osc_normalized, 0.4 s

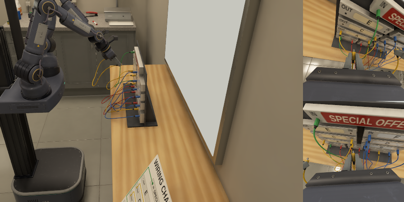R 529 16 284, 57 14 -81, 24 -97 0, 11. L 478 197 257, 61 -21 -77, 8 -94 32, 10. Base. Camera 510 -1553 950, 13 85 -51, 99 -12 4

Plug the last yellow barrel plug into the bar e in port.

[0.091, 0.144, -0.046, -0.007, 0.029, -0.280, 1.00, 0.238, 0.259, -0.165, 0.011, 0.020, -0.087, 1.00, 0.000, 0.000, 0.000]
